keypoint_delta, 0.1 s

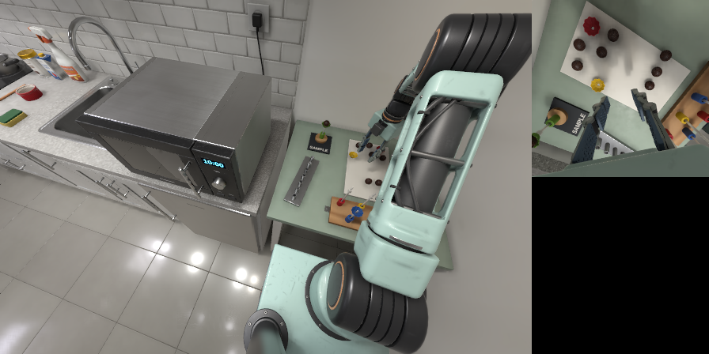R 422 608 503, 0 100 -1, 46 -1 -89, 50. Camera 722, 0 85 53, 100 0 0

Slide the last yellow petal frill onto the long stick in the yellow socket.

R497522538498499501502501503
